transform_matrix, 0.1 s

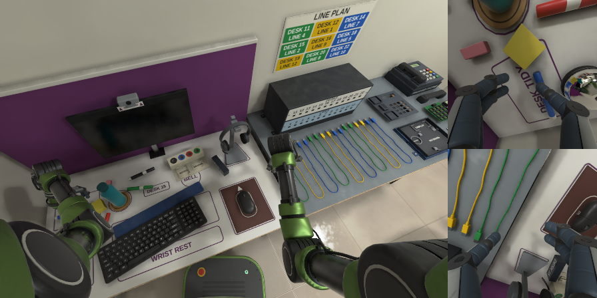R 551 -235 886, 0 -1 -100, -81 59 -1, 72, tips 0 -45 145, 12 44 147, -12 44 147. L 394 624 807, 14 -4 -99, -96 24 -14, 44, tips 0 31 146, 12 -30 147, -12 -30 147. Base. Head 0 57. Camera 104 2 1689, 54 0 -84, 0 -100 0
right matrix: -0.592 -0.806 0.002 0.551 -0.806 0.592 -0.008 -0.235 0.005 -0.007 -1.000 0.886; gripper: 0.072; thumb: 0.000 -0.045 0.145; index: 0.012 0.044 0.147; middle: -0.012 0.044 0.147
left matrix: -0.243 -0.960 0.138 0.394 -0.970 0.240 -0.036 0.624 0.002 -0.142 -0.990 0.807; gripper: 0.044; thumb: 0.000 0.031 0.146; index: 0.012 -0.030 0.147; middle: -0.012 -0.030 0.147
base: 0.000 0.000 0.000
head: 0.000 0.996

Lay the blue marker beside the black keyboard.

right gripper: 0.073; thumb: 0.000 -0.046 0.145; index: 0.012 0.045 0.147
left matrix: 0.137 -0.984 0.115 0.365 -0.991 -0.137 0.011 0.632 0.005 -0.116 -0.993 0.817; thumb: 0.000 0.030 0.145
head: 0.001 0.996
